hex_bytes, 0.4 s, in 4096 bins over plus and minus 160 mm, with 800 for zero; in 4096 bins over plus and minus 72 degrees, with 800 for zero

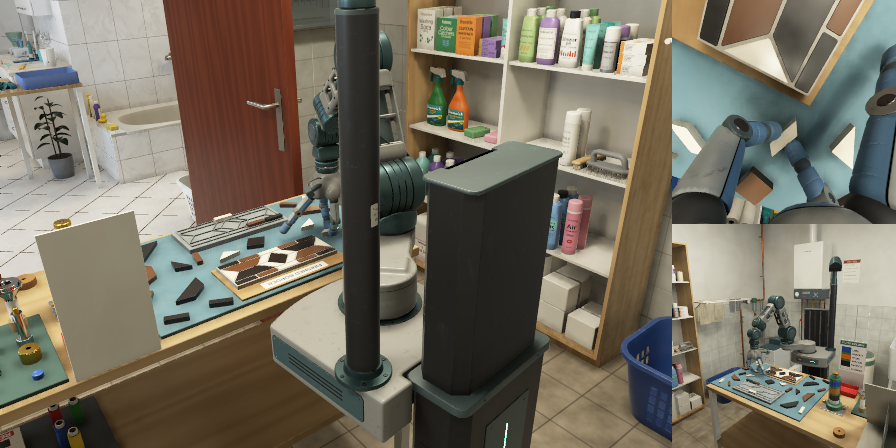R -37 632 1352, 1 100 0, -31 0 95, 12, tips 0 -17 158, 124 0 138, 0 15 158, -124 0 138. Base. Camera 1510, -1 42 91, 100 3 0

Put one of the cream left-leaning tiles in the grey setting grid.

805800760800800800FFF8008008007C580082B80080080083C80082B800800800
